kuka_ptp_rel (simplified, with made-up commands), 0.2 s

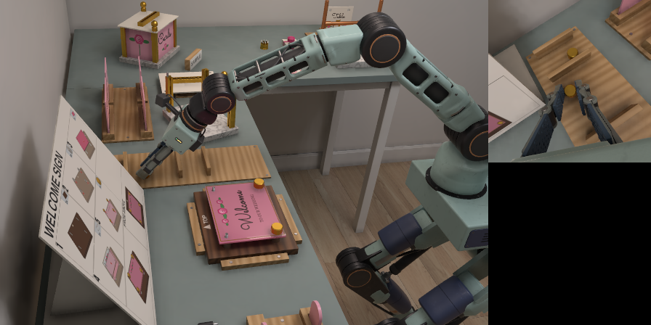R joints 6 46 -3 71 -15 26 -156, 794 -141 33, 57 -22 -79, -35 -94 1, 24. Torso joints 188. Base. Camera 823 893 761, -21 -80 -57, -97 21 6

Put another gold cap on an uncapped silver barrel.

PTP_REL {A1 0.26, A2 -1.99, A3 0.65, A4 -0.17, A5 -0.04, A6 2.12, A7 -0.42}
GRIP(12.1)
